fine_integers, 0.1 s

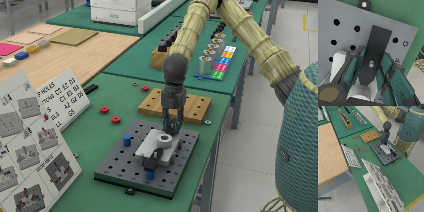R 531 -228 97, -1 -1 -100, -88 47 0, 33. Base. Camera 788 909 815, -16 -86 -48, -99 16 3
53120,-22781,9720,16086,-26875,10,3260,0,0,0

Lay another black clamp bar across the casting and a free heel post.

53143,-22838,9304,16089,-26867,21,2477,4,0,1
